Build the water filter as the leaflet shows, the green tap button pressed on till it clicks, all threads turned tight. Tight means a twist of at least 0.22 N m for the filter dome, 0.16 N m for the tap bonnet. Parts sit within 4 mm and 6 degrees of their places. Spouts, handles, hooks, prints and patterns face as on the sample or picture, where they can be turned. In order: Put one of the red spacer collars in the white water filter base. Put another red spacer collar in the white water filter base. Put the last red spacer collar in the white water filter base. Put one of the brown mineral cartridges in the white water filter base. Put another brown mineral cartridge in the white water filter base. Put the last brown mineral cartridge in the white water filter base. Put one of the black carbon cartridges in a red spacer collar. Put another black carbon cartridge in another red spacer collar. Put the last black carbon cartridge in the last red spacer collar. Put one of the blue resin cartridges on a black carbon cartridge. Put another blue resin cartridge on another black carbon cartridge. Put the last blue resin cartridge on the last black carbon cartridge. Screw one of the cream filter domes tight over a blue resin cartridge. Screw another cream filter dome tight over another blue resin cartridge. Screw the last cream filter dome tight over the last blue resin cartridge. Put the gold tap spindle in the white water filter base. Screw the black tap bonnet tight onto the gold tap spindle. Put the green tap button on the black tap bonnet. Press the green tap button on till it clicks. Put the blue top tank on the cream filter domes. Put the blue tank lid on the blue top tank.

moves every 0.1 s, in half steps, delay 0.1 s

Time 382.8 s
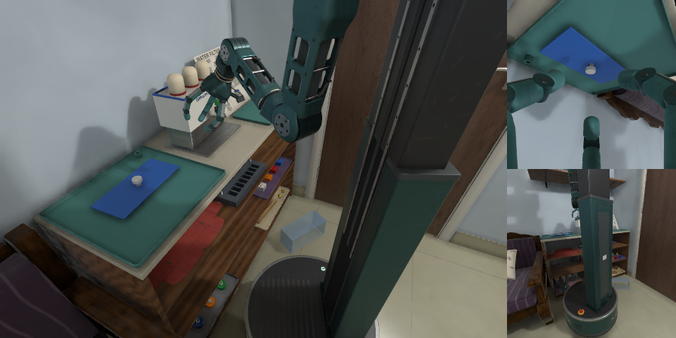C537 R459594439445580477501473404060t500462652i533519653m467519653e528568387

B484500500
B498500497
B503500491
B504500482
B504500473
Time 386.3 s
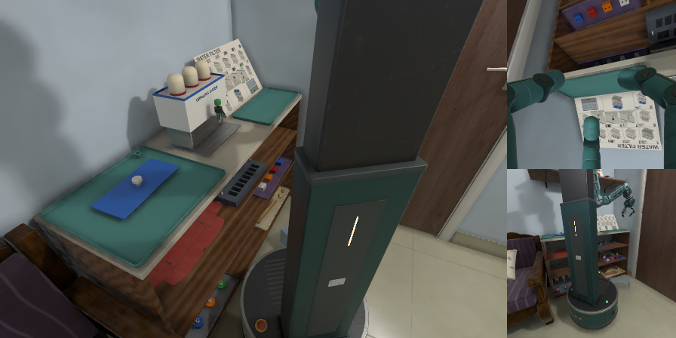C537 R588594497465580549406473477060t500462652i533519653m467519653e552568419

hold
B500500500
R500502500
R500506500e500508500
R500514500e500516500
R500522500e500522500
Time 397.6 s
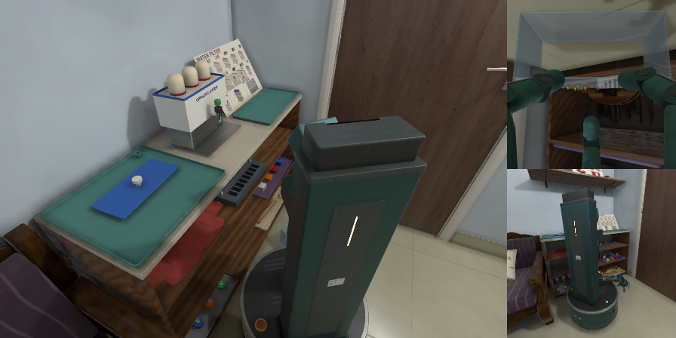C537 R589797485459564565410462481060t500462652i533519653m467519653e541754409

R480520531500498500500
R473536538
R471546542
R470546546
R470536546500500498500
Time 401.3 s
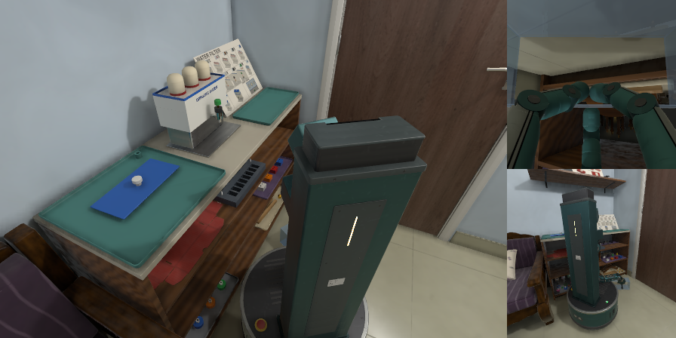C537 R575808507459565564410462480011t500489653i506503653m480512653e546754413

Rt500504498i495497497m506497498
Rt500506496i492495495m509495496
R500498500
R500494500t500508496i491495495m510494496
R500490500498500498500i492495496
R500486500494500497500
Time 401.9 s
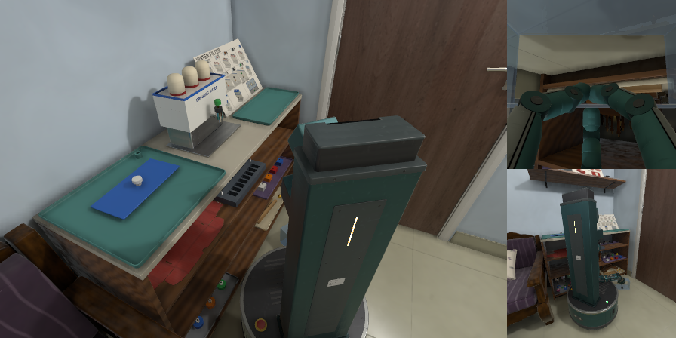C537 R575808507458564564410462480007t500491653i504502652m481511652e546754413

R498482500489500493500
R500478502487500490500
R500476502482500488500m507496497
R500476502480500488500
R498478502480500486500
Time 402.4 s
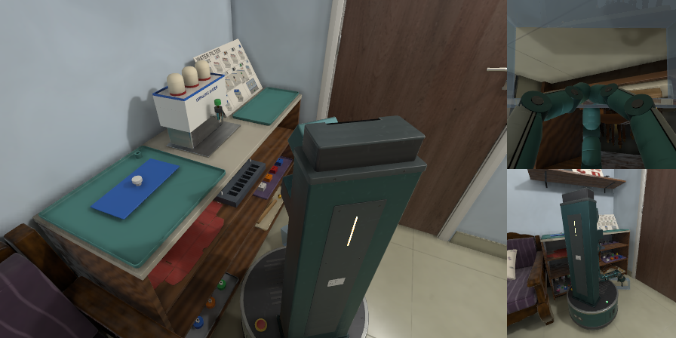C537 R575803507464574556407467484005t500491653i504502653m484509652e546753414

R498480502480500486500
R498480502480498486500
R498484502480498486500i491495495m505497498
R498488502482500488500t500509496i490494494m505497498
R499492504485500490500i489494493
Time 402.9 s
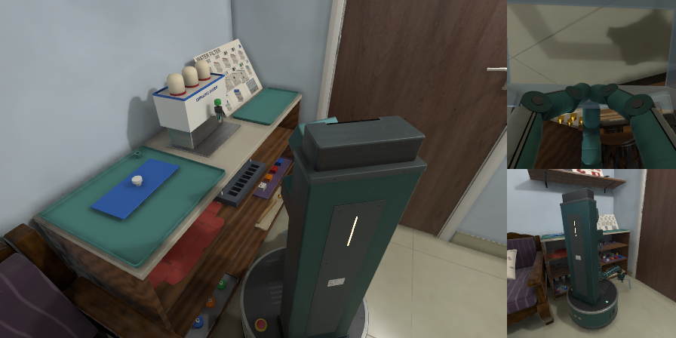C537 R575799507473587541404476489002t500491653i504502653m488507650e548753420

R500494502t500510495i488493492m505497497
R500498500496500499500t500511494i487492491m506496496
Rt500512494i486492491m507496496
R500498500i485492490m507496496
R500498502t500512494m508496496
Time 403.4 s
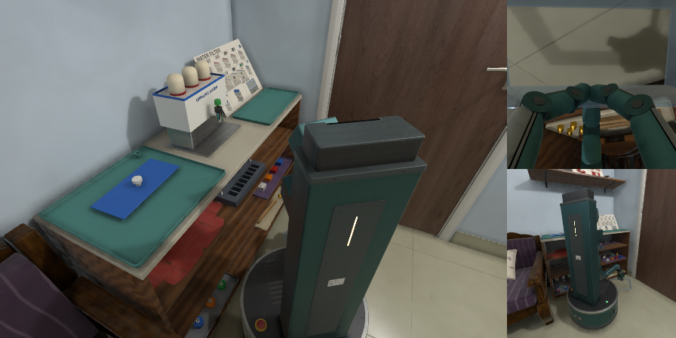C537 R575799507476590536403478491001t500492653i504502653m489507650e549752423

R493502511498500496500t500513493i484491489m509495495
R486508520493500495500t500514492i483490488
R480510529487500492500m510494494
R477510537485500490500
R473514542483500490500t500514492
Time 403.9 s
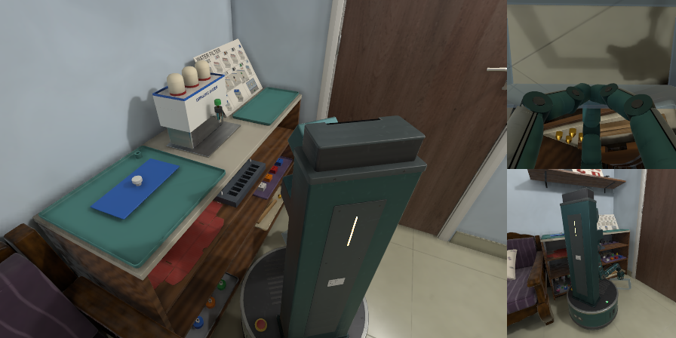C537 R572800511481593530402482492000t500492653i504502653m489506649e549752428

R471520544482500488500
R471524544482500488500i482490488
R473528542482500488500
R475530538482500488500
R476530533482500488500
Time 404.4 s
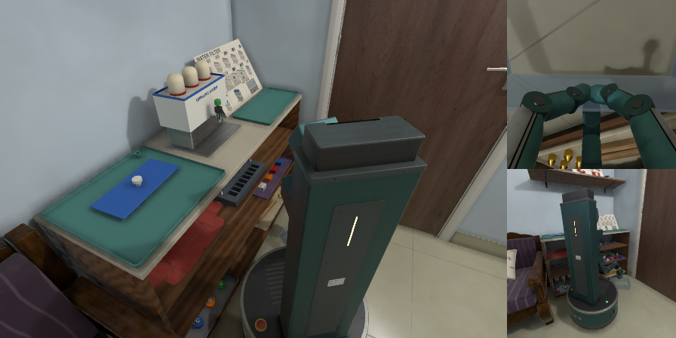C537 R565806523491598515401491494000t500492653i504502653m489506649e547746445

R480532529485500490500
R483530526487500492500
R487526522489500493500
R490518515491500495500
R493512509494500497500
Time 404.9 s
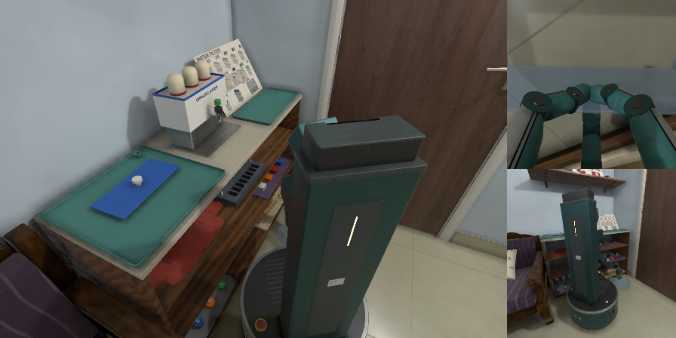C537 R561814529499600502400499495000t500492653i504502653m489506650e544735463

R495508505496500497500
hold
R498504500t500513493i484491489m508495495
Rt500514492i482490487m510494494
Ri482490488
Rt500513493i484491489m508495495
Rt500487504i507504502m488507505
Rt500441504i551530505m447531505
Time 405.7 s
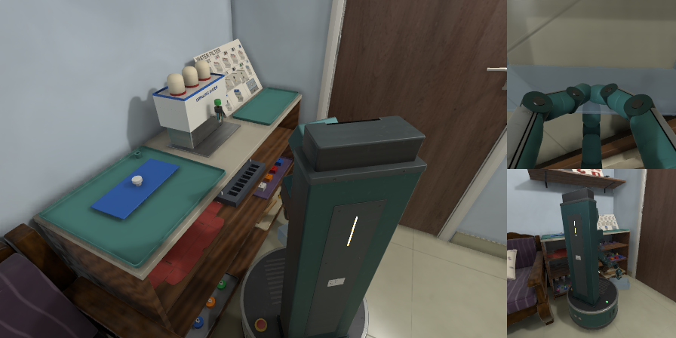C537 R560815530501600500400501495000t500492653i504502653m489506649e543730470

Rt500408488i585549490m427542495
Rt500420480i574543486m431540483
Rt500455480i548528478
Rt500484490
Rt500493495
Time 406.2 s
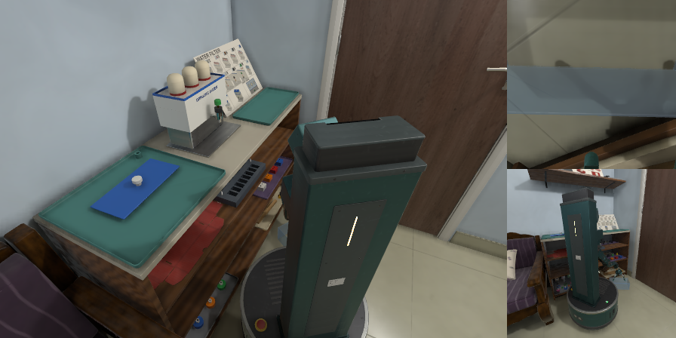C537 R560816530500600500400500495148t500399642i585549645m412551643e543730470

Rt500495496
Rt500500498
hold
Rt500501500
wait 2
R500496500
R500484500
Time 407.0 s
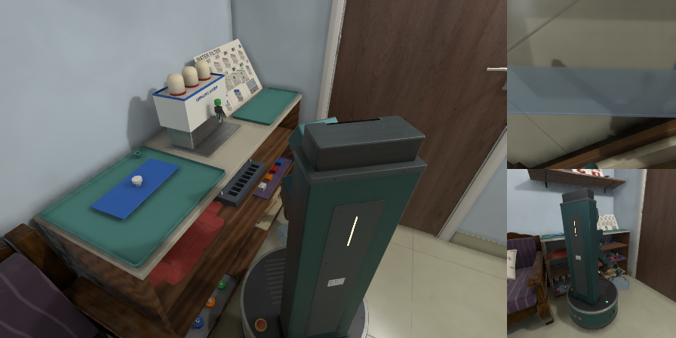C537 R560816530500600500400500495148t500393636i593554638m406554638e543730470

R500470500
R500458500
R503454496
R517458474
R534466447500502500500
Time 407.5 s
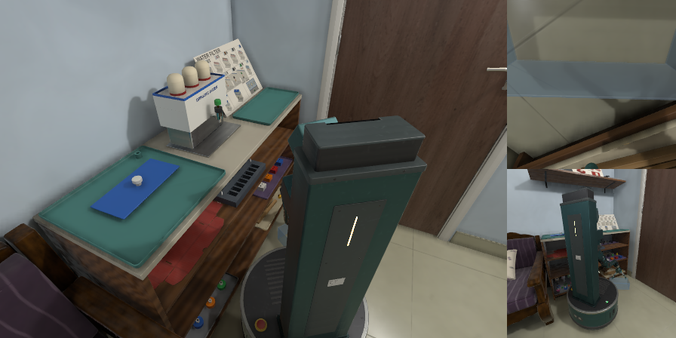C537 R560807530501600500400500495148t500393636i593554638m406554638e543734465

R543476430
R545484428500502500500
R535494443
R523500463498502500500
R512502484
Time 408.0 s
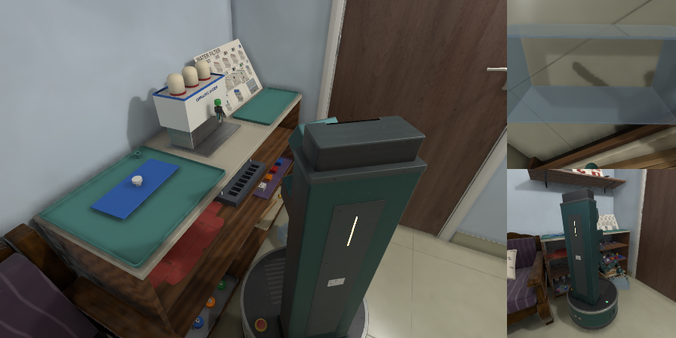C537 R570802514500600500400500496148t500393636i593554638m406554638e547745448

hold
R500500500
hold
R498502500
R496518502
R495534505502502500500
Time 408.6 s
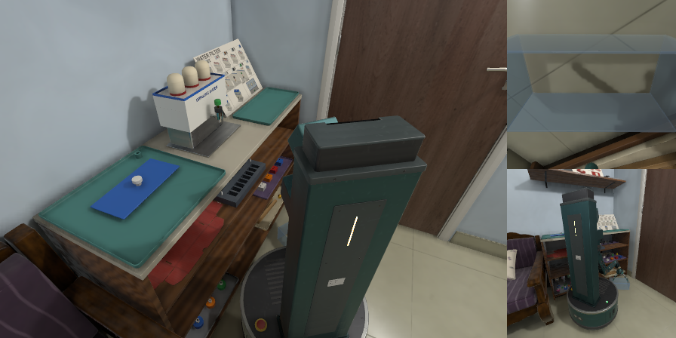C537 R571802512500600500400500497148t500393636i593554638m406554638e547746446

R496548502
R498552500
R500546500
R500534500
R500518500
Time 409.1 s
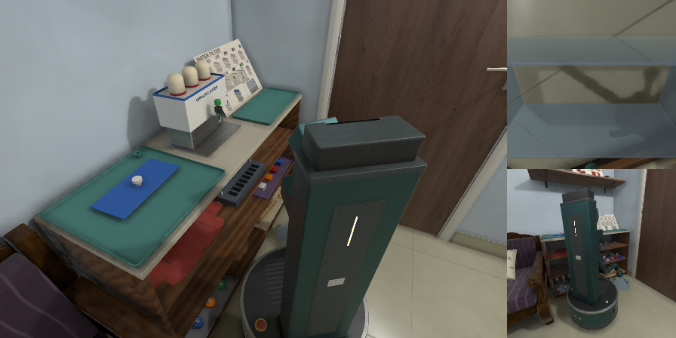C537 R570814513500600500400500498148t500393636i593554638m406554638e547745447

hold
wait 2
Rt500505504i495497503m504498502
hold
Rt500504504i495497503
Rt500503503i496498503m503498501
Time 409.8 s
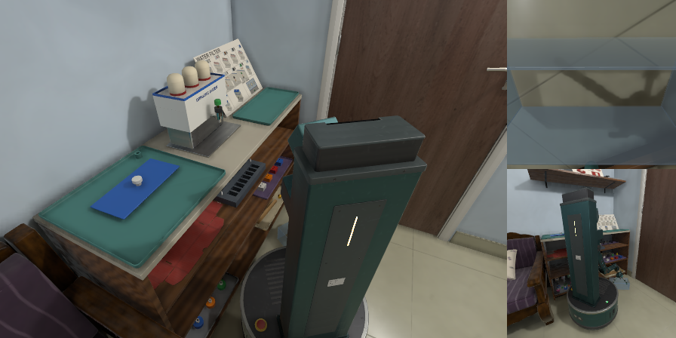C537 R570815513500600500400500498148t500396639i590552640m409552640e547745448

Rt500504503i496498504m503498502
Rt500505503i496497503m503498502
Rt500505503i495497504m505497504
Rt500503503i494496505m505497504
Rt500503502i495497504m505497504
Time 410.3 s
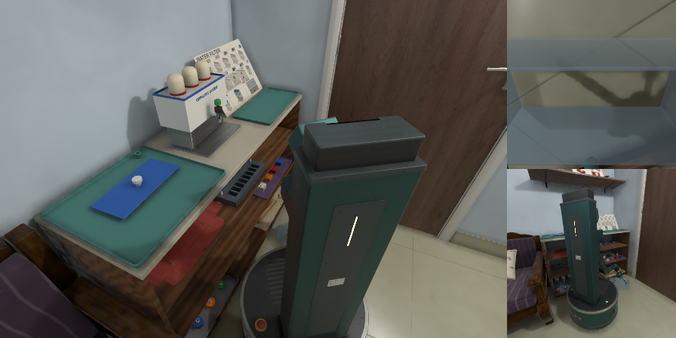C537 R570815513500600500400500497148t500402644i585549644m414550643e547745448

Rt500498499i494496505m500500499
Ri492496505m500500499
hold
Rt500499499i492495505m499500500
Rt500503502i494497503m502499502
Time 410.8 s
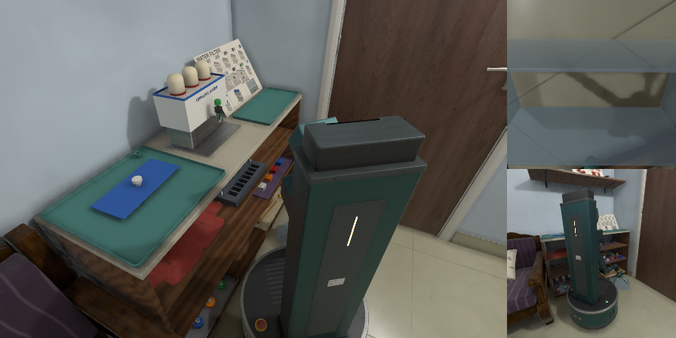C537 R570815513500600500400500497148t500401644i581547648m414550642e547745448

Rt500507504i490494505m508496505
Rt500511505i485491505m514492507
Rt500510504i484491506m515491508
hold
R500500500
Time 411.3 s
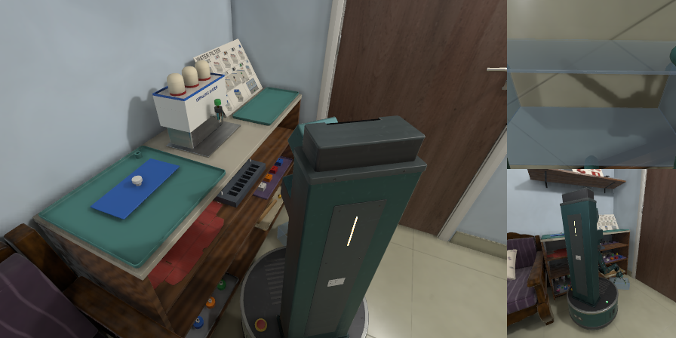C537 R570815513500600500400500498148t500410648i575543650m414550643e547745448

R500496500
R500488500
R500478500
R500468500
R500466500i487493504
R500468500
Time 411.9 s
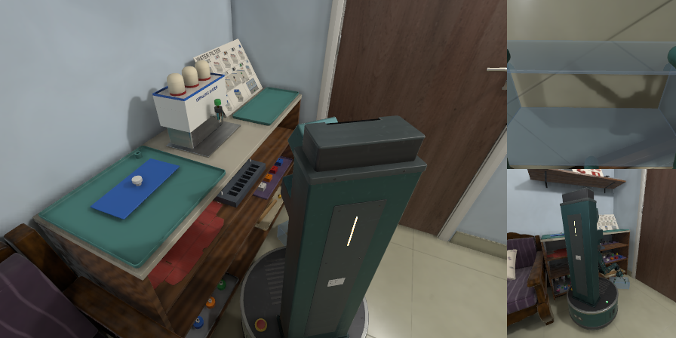C537 R570812513500600500400500498148t500411648i574543651m413550643e547745447

R500474500
R500484500t500503501
hold
hold
hold
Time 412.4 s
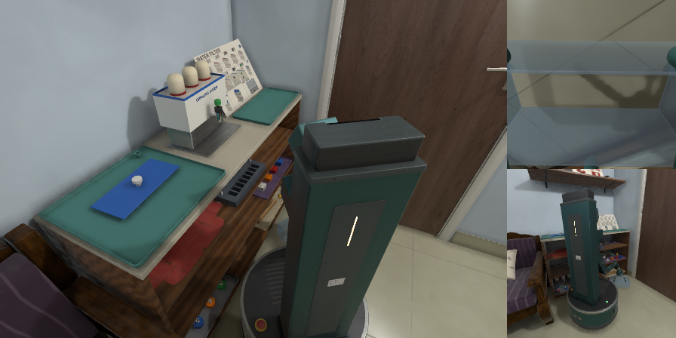C537 R570807513500600500400500498148t500412648i574542651m413550642e547746446

R513492488500504500500
R527484474500508500500
R546474454502514500500
R561468440502520500500
R570464431500524500500
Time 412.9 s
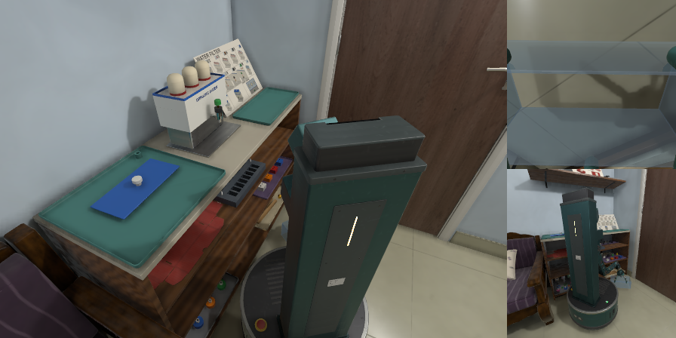C537 R577803506501600501400500505148t500412649i573542651m413550642e548747443

R573462428500524500500
R573462426500524500500
R573462426500524500500
R573462426500524500500
R571462426500524500500
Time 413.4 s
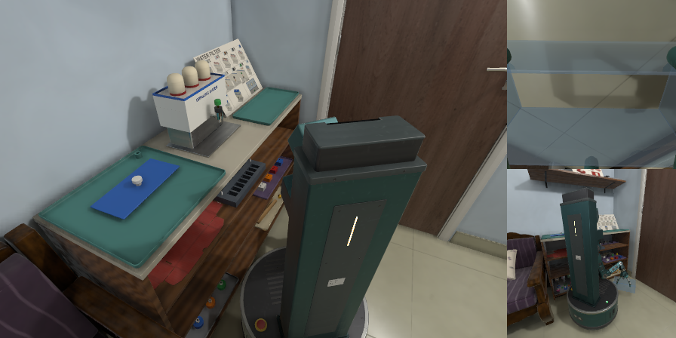C537 R596793487500600501404500527148t500412649i573542651m413550642e553750433

R571462428500524498500
R573462428500524498500
R573462426498524500500
R573460428500524500500
R573460426500524498500
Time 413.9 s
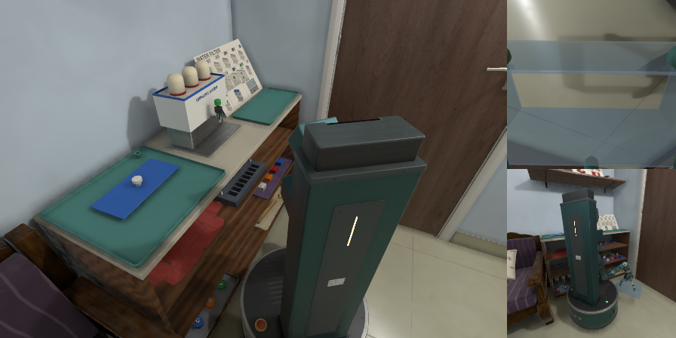C537 R615784467500600501412499547148t500412649i573542651m413550642e559750429

R571462424500522498500
R569462423500520498500
R566462421498520500500
R564462419498518500500
R562462419500516500500
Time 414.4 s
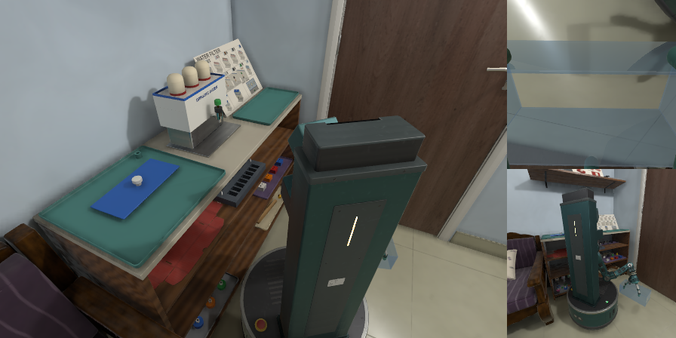C537 R634774447500600501423499563148t500412649i573542651m413550642e569748427

R562462415500514498500
R560462416498512498500
R556464416498512500500
R551466423500510500500
R539474441500508498500
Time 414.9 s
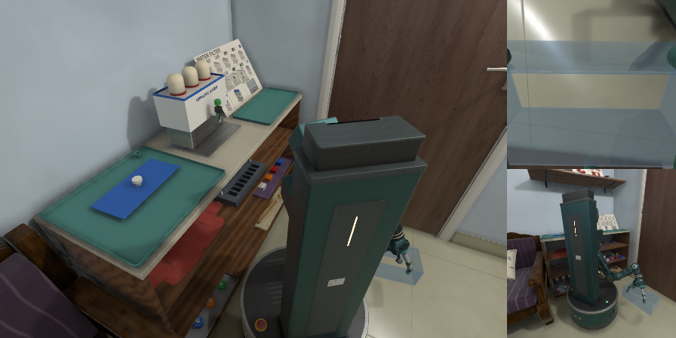C537 R649765425500600500431499572148t500412649i573542651m413550642e582743422

R525482460500506498500
R512490480
hold
R500498500
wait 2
R500494500
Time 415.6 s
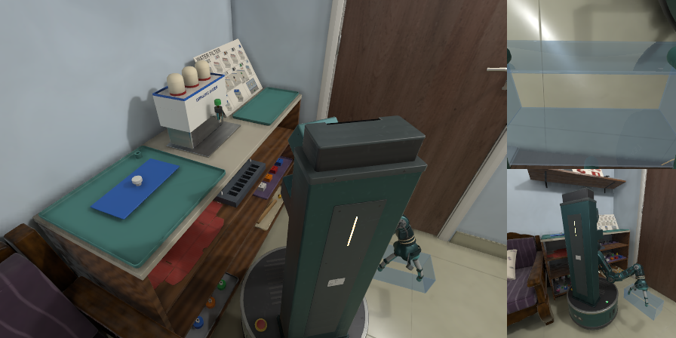C537 R654762417500600500433500574148t500412649i573542651m413550642e588741419

R500486500e502488502
R500478500e500480500
R500472500e500472500
R500468500e500466500
R500460500e500460500
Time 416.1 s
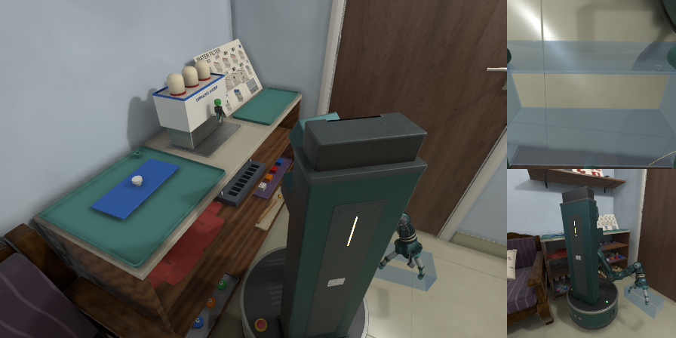C537 R654757417500600500433500574148t500412649i573542651m413550642e588737419

R500452500e502456502
R500444500e506454501
R500446500e504454501
R500452500e502456502
R500458500e500458500
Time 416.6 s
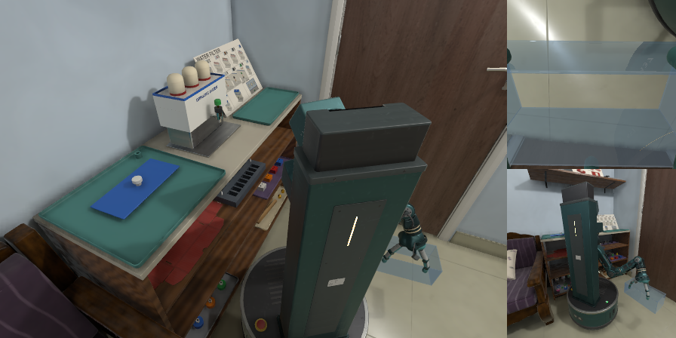C537 R654745417500600500433500575148t500412649i573542651m413550642e589726420

R500456500e500458500
R500456500e500456500
R500454500e500456500
R500454500e500456500
R498456500e500456500
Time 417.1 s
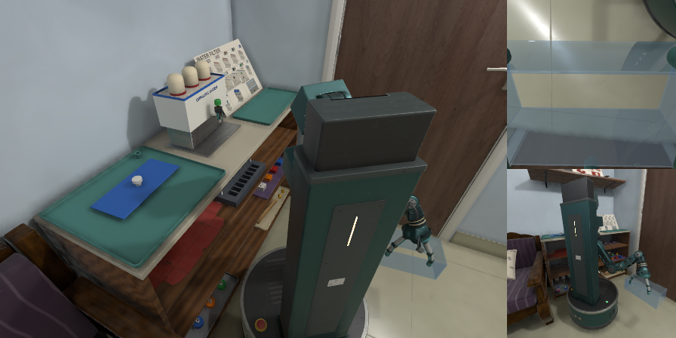C537 R654733417500600500433500575148t500412649i573542651m413550642e589715420

R500454500e500456500
R500452500e502456502
R500454500e502456502
R500456500e500458500
R500458500e500458500
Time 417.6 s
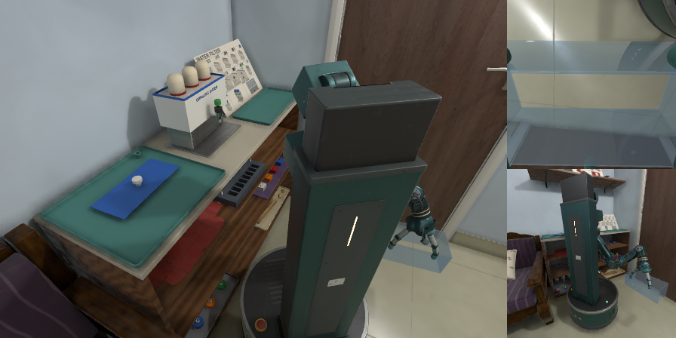C537 R654722418500600500433500575148t500412649i573542651m413550642e589703420

R500458500e500458500
R498458500e498458500
R498454500e500456500
R500452500e502456502
R500454500e502456502
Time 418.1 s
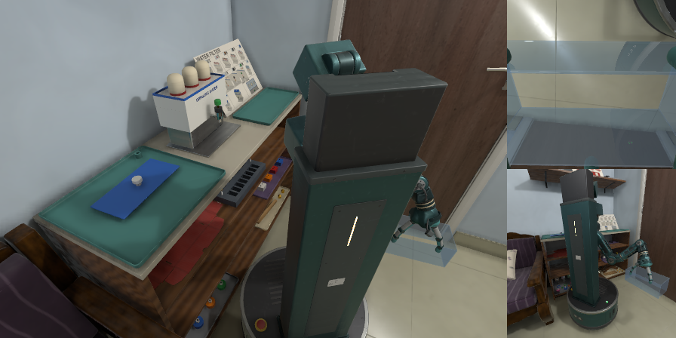C537 R654711418500600500433500575148t500412649i573542651m413550642e589692420

R500458500e500458500
R500456500e500458500
R500458500e500458500
R500456500e500458500
R500458500e500458500
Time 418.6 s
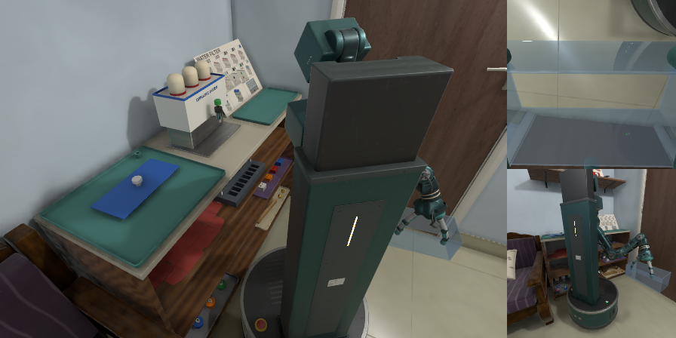C537 R654700418500600500433500575148t500412649i573542651m413550642e589681420

R500456500e500458500
R500454500e502456500
R500454500e500456500
R500454500e500456500
R498456500e500456500
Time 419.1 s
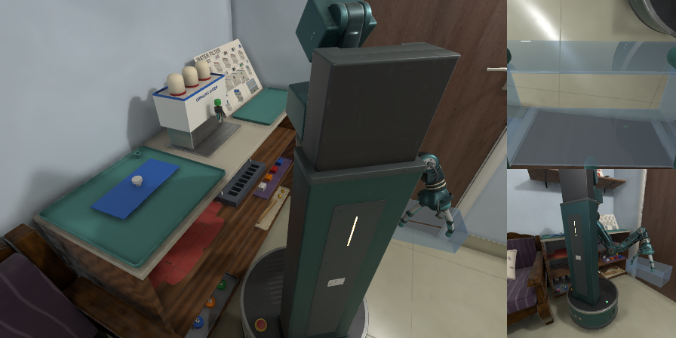C537 R654689418500600500433500574148t500412649i573542651m413550642e589670420

R498456500e500456500
R500456500e500456500
R500460500e498458500
R500468500e496460499
R500476500e496470499
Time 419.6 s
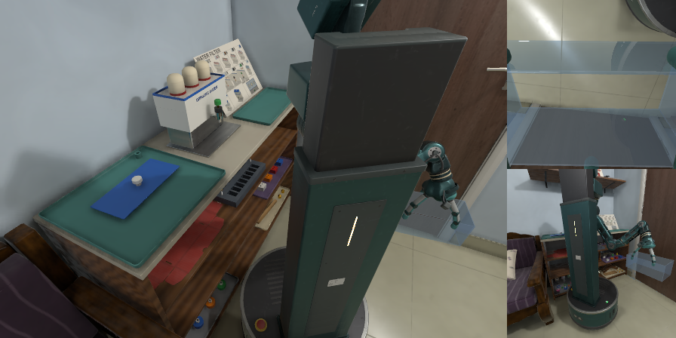C537 R654678418500600500433500574148t500412649i573542651m413550642e588658420

R500482500e500482500
hold
R500492500
hold
hold
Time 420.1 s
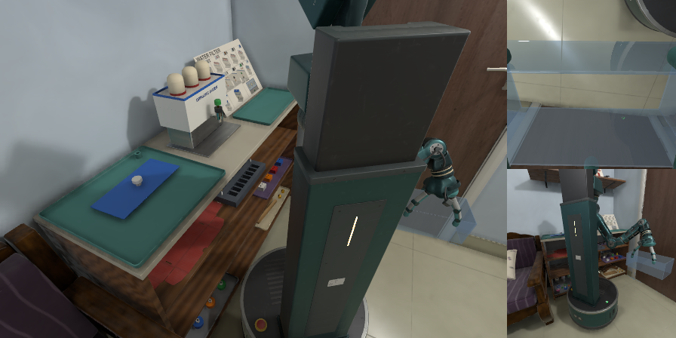C537 R654675418500600500433500574148t500412649i573542651m413550642e588654419

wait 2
R500492498
R500486498e500486500
R500478500e498476500
R498470500e498470500
R498464500e500466500
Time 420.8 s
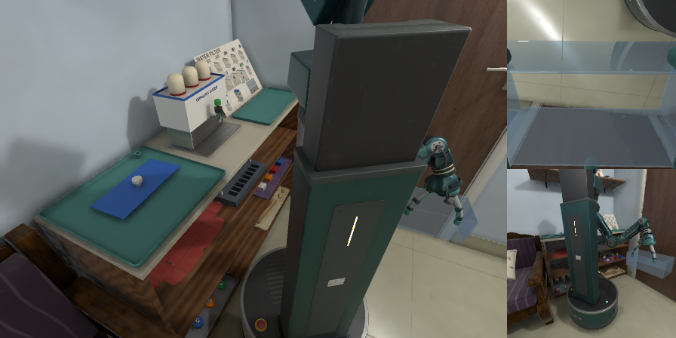C537 R654673417500600500433500575148t500412649i573542651m413550642e588652419

R500456500e502460500
R500450500e504456501
R500444500e506454501
R500446500e504454501
R500454500e502456500
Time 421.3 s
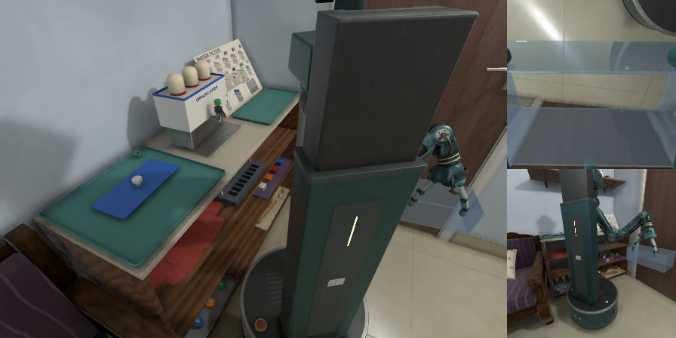C537 R654661418500600500433500575148t500412649i573542651m413550642e589641420

R498458500e500458500
R498458500e500458500
R500456500e500456500
R500454500e500456500
R500452500e502456500
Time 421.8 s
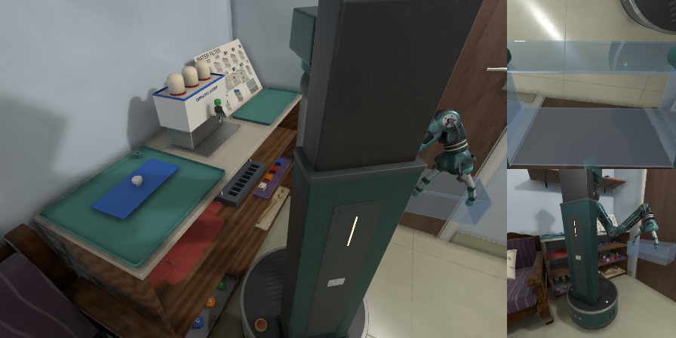C537 R654650418500600500433500575148t500412649i573542651m413550642e589630420

R500454500e502458500
R500458500e500458500
R498456500e500456500
R498456500e500456500
R500456498e500458500
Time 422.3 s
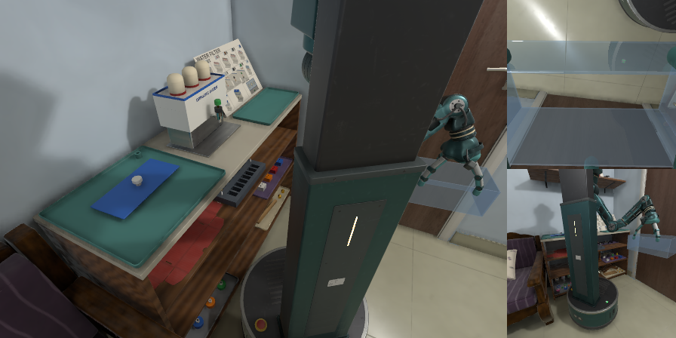C537 R654639418500600500433500575148t500412649i573542651m413550642e589619420

R500458498e500458500
R500454500e502456500
R500454500e500456502
R500452500e502456502
R498454500e500458500
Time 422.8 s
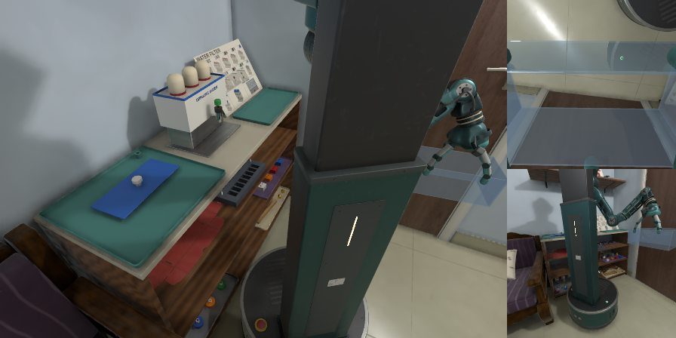C537 R654627418500600500433500574148t500412649i573542651m413550642e589607420

R498456500e500458500
R500456500e500458500
R500458500e500458500
R500456500e500456500
R500456500e500456500
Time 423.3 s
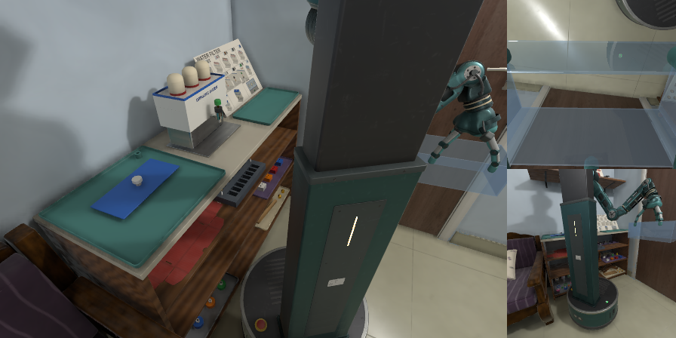C537 R654616418500600500433500574148t500412649i573542651m413550642e589596420

R500454500e500456500
R500454500e502456500
R498456500e500458500
R498456500e500458500
R498456500e500456500
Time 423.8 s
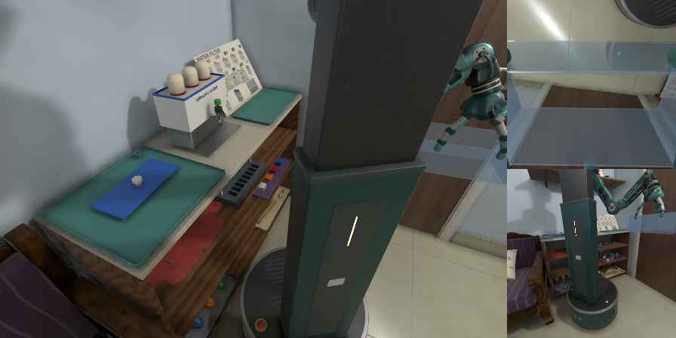C537 R654605418500600500433500574148t500412649i573542651m413550642e589585420

R500452500e502454500
R500454498e500456500
R500456498e500456500
R500462500e498458500
R500468500e496462501
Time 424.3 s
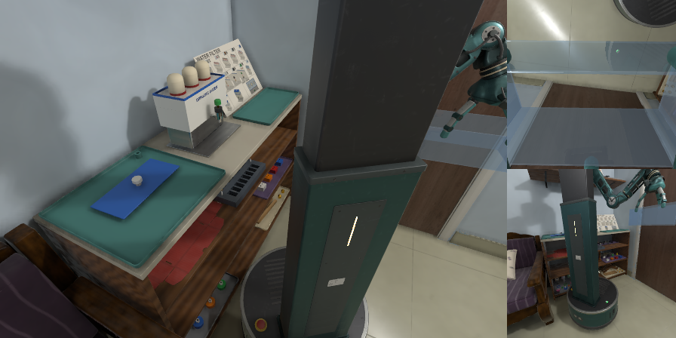C537 R654594417500600500433500574148t500412649i573542651m413550642e589574420

R498478500e496472501
R498484500e498484500
hold
hold
hold
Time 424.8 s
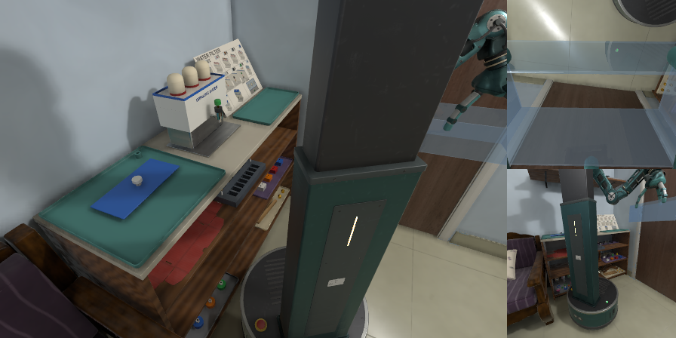C537 R654589418500600500433500574148t500412649i573542651m413550642e588567419

hold
B500500501
B500500505
B500500511
B500500519
B500500525
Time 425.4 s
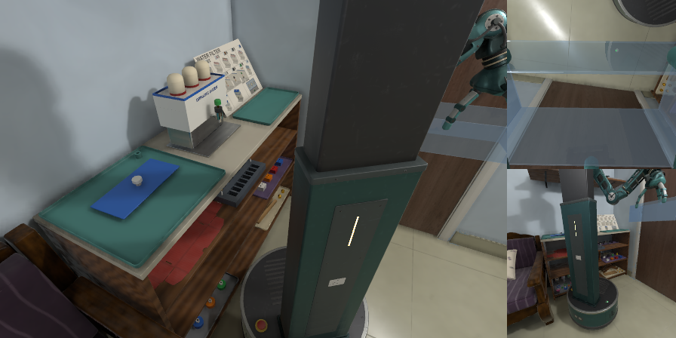C537 R653589420500600500432500573148t500412649i573542651m413550642e587568420

B500500531
B500500537
B500500543
B500500549
R498496502 B500500554
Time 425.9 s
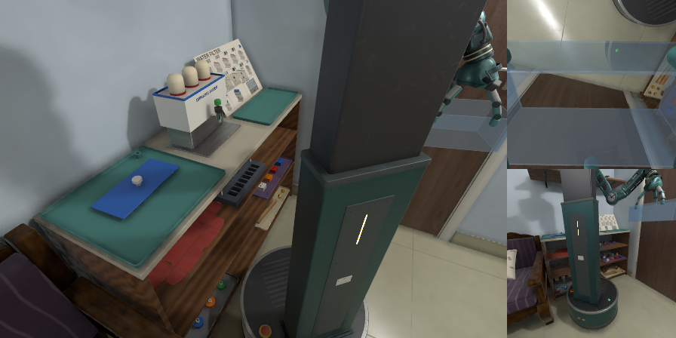C537 R649589433500600500423500564148t500412649i573542651m413550642e584568425

B500500559
B500500563
B500500567
B500500572
B500500576
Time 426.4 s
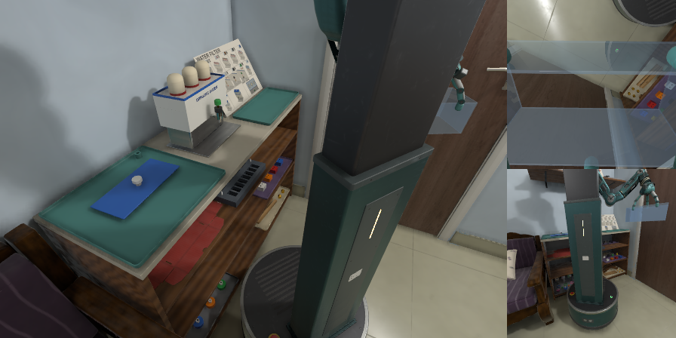C537 R636589455500600500411500545148t500412649i573542651m413550642e575567432

B500500579
R498498500 B500500581
B500500584
B500500586
B500500587
